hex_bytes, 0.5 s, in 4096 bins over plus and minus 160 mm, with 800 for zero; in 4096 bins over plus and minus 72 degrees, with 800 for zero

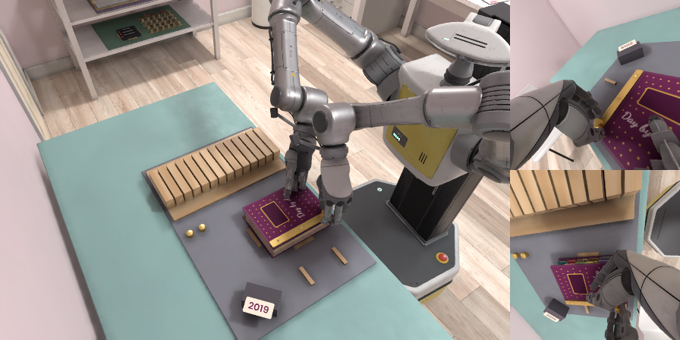R 90 769 617, -22 18 -96, 5 98 18, 0, tips 17 39 134, 17 63 135, 7 47 80, -11 43 71. L 178 783 562, -2 100 2, -17 -2 99, 25, tips 15 -30 134, 26 -71 135, 6 -71 136, -11 -44 71. Base. Camera 853, 0 75 67, 100 -1 0

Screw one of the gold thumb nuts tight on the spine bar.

8058007FA800800800FB28008008008008008008008008008008008007E981080880B7F847AC0E800800800800800800800800800800800800800800800
